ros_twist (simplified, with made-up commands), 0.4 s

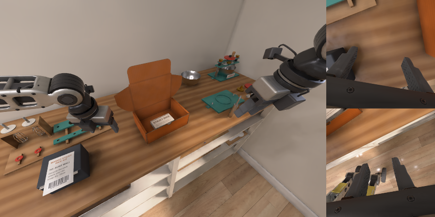R 372 -244 247, 25 14 -96, 27 -96 -7, 41. L 398 224 128, 20 0 -98, 1 -100 0, 80. Base. Head 0 42. Camera 123 0 484, 74 0 -67, 0 -100 0

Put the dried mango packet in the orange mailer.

right_twist: {linear: {x: 0.000, y: 0.000, z: 0.000}, angular: {x: 0.00, y: 0.00, z: 0.00}}
right_gripper: {position: 0.041}
left_twist: {linear: {x: -0.053, y: 0.266, z: -0.002}, angular: {x: 0.00, y: -0.08, z: 1.07}}
left_gripper: {position: 0.080}
cmd_vel: {linear: {x: 0.000, y: 0.000}, angular: {z: 0.000}}
head: {pan: 0.00, tilt: 0.00}
